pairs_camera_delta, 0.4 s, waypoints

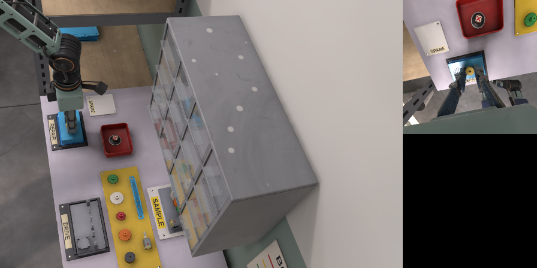R -365 -32 1154, -22 53 82, 32 83 -45, 23. Base. Camera 1059, 22 -53 -81

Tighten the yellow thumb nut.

position x=+0 y=+1 z=+1 rotation rx=-0.5 ry=+0.0 rz=+0.4 grip=+11 | base forward=+0 left=+0 turn_left=+0.0
